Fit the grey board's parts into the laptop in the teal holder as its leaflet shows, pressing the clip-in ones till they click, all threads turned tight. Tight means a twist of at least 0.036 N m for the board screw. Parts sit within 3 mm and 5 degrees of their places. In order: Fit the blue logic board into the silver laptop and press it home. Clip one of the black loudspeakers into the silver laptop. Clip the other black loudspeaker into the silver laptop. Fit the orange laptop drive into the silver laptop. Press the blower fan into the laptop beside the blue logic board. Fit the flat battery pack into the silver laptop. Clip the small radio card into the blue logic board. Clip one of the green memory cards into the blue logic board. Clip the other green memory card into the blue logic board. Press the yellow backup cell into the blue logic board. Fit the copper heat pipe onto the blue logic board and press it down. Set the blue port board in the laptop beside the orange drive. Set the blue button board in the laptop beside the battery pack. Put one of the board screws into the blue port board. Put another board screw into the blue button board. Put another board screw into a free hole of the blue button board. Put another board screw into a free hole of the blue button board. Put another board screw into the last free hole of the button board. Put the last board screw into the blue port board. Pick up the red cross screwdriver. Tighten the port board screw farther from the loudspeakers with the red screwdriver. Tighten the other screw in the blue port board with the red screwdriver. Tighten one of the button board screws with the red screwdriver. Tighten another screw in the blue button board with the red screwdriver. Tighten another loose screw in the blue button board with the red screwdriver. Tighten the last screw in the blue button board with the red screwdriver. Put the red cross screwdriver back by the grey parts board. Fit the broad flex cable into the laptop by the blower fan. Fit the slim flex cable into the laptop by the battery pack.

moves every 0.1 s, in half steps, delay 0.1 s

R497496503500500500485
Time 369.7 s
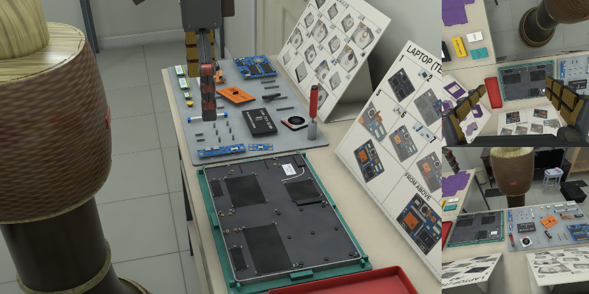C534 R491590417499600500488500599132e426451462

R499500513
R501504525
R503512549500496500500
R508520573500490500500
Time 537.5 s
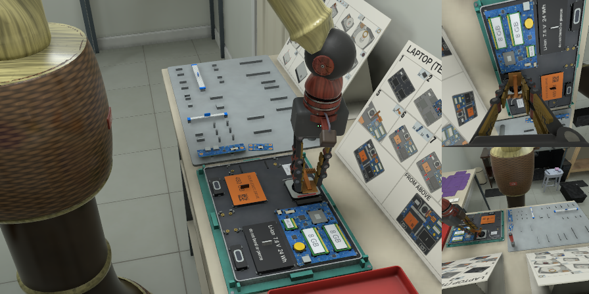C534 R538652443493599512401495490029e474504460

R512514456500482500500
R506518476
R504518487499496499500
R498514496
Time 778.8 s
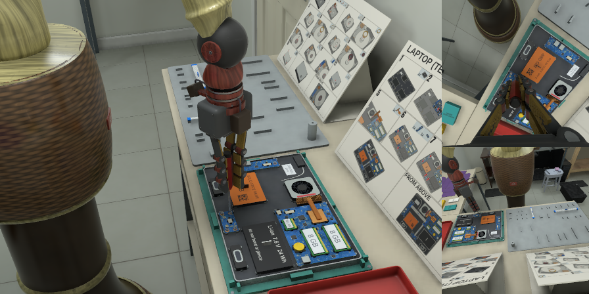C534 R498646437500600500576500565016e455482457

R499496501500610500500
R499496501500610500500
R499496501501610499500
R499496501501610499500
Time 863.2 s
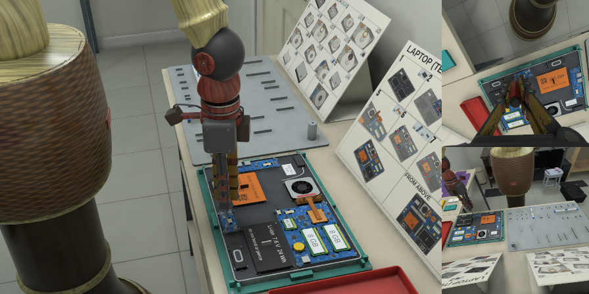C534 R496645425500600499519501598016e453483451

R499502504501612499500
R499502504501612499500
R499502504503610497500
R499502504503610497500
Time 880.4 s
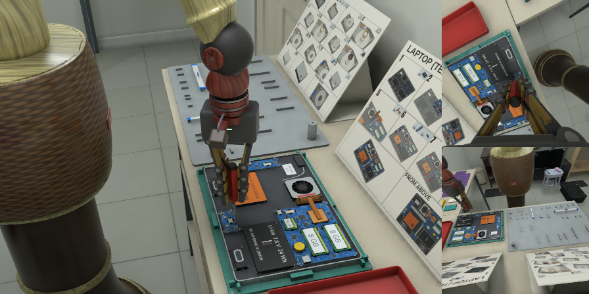C534 R500643425500600500401500517016e454483452

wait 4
R496502502
R497506500
R497506500
R499502501
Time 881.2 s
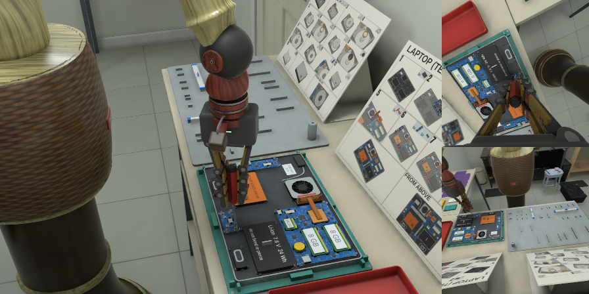C534 R500645425500600500401500517016e454483451

R497498500
hold
R499496501
R500498506
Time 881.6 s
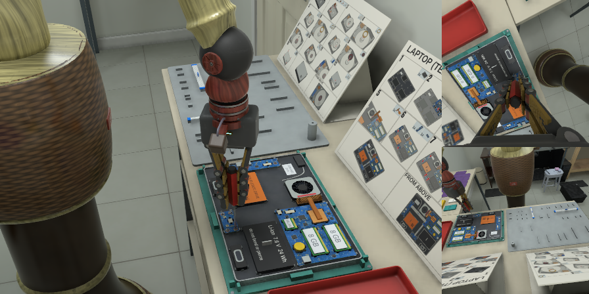C534 R500645425500600500402500517016e454484451

R497498506
R494498503
R496498502500500500500
R497498500500506500500
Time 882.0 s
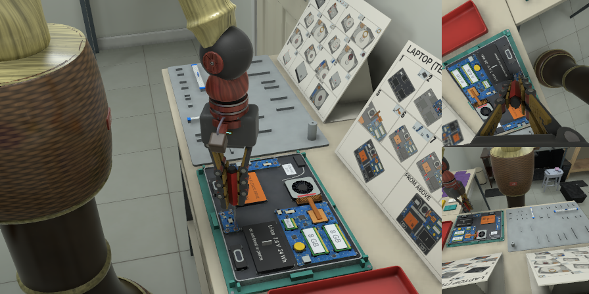C534 R500645425501600500401501517016e454484451

R499498501500544500500
R497498503500584500500
R497498503500604500500
R496498502501608499500
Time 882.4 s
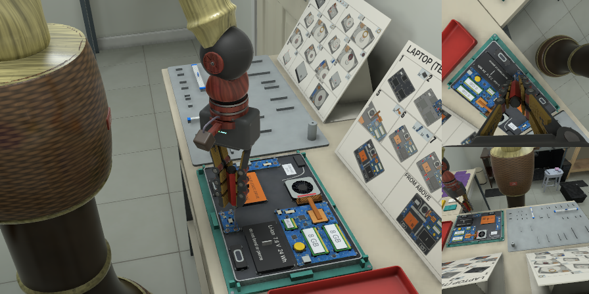C534 R500645425500600499416501554016e454484451

R496498502503610500500
R497498503503610500500
R497498503501610501500
R497498503500610500500
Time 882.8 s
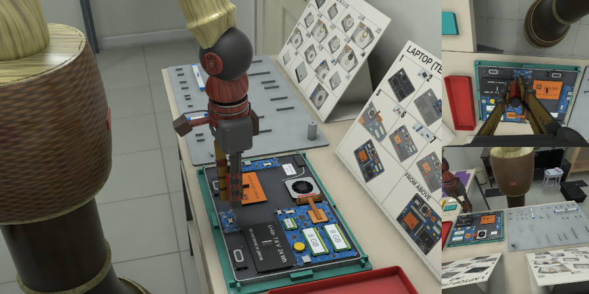C534 R500645425500600500478500598016e454484451

R497498503500610500500
R497498503500610500500
R499498501500610500500
R499498501501610499500
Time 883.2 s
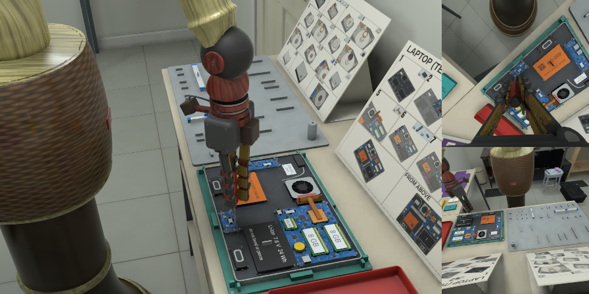C534 R500645426500600499554500584016e455484452

R499498501501610499500
R499498501500610500500
R499498501500608500500
R499498501500608500500
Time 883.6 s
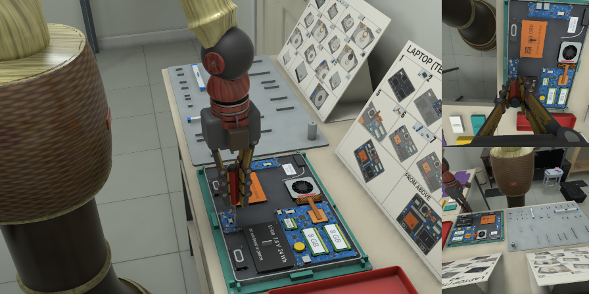C534 R501645426500600500598500521016e455484451

R497498500500610500500
R497498500500610500500
R497498500500610500500
R496498502499610499500
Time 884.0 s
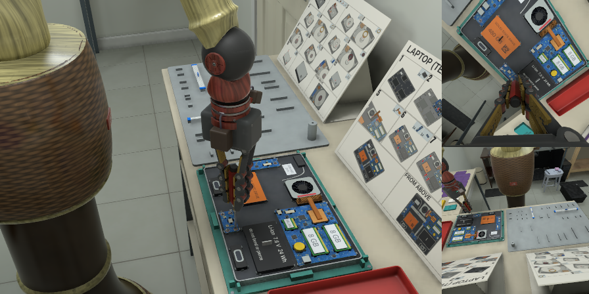C534 R501645426500600500584500446016e455484451

R496498502500610500500
R497498500500610500500
R497498500501610501500
R499496501500602500500
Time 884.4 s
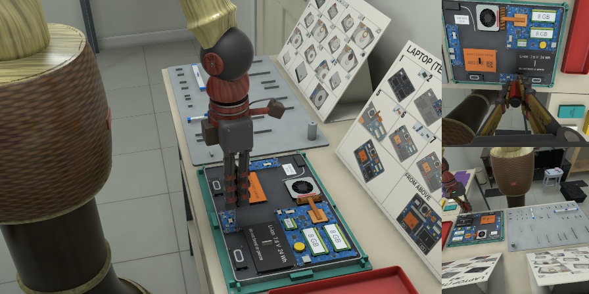C534 R501645425501600500521500402016e455484451

R497490503499566501500
R497482503499518501500
R497484503500460500500
R499490501500416500500
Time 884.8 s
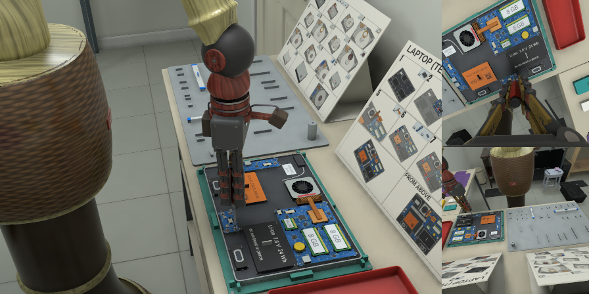C534 R500644425500600500487499401016e454483452

R499496501500396500500
R499496501500392500500
R497498503500392500500
R497496503499390499500
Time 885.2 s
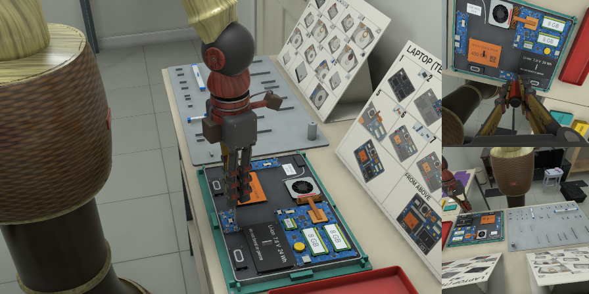C534 R501644425500600500557500418016e454483452

R497496503499390499500
R497496503500390500500
R497496503499392501500
R499496501500392500500
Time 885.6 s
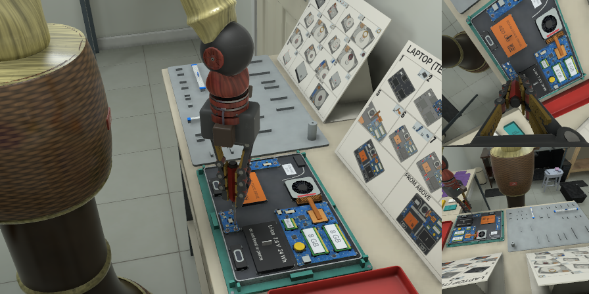C534 R500644426500600500598500482016e454483452

R496496502500390500500
R496496502500390500500
R496496502499390499500
R497496500499390499500
